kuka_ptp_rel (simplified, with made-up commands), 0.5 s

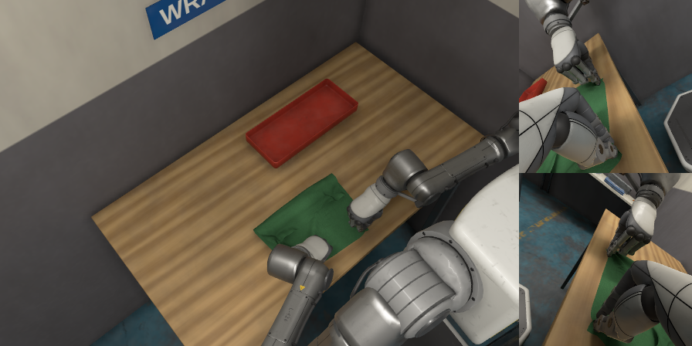R joints 30 36 -79 120 34 -50 0, 356 18 17, 0 2 -100, 4 100 2, 0, tips 17 40 135, 19 53 135, 7 48 68, -11 46 60. L joints -4 54 -47 132 41 -49 -18, 327 188 17, 0 -1 -100, -31 95 -1, 0, tips 17 -41 135, 18 -54 135, 7 -48 68, -11 -46 61. Torso joints 845. Base. Camera -31 541 1269, 47 -25 -85, -51 -86 -3

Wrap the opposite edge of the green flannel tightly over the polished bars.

R: PTP_REL {A1 6.23, A2 1.62, A3 2.37, A4 0.82, A5 7.71, A6 -0.78, A7 -0.40}
L: PTP_REL {A1 6.11, A2 3.77, A3 2.48, A4 1.62, A5 7.65, A6 -1.98, A7 1.56}
L: GRIP(0.5)
